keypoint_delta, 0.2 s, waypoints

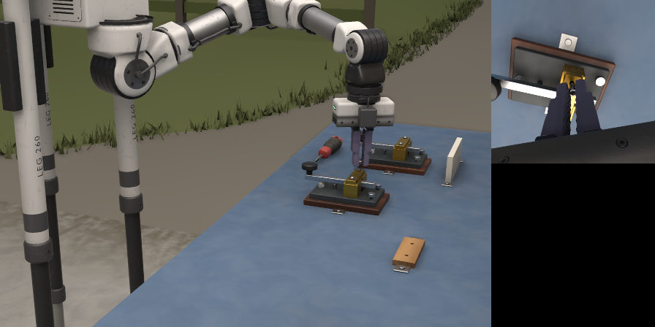R 228 442 1386, 0 100 0, 100 0 9, 8. Base. Camera 1375, 0 31 95, 100 0 0

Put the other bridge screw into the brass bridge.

R500506500507500501493500499 B500500500
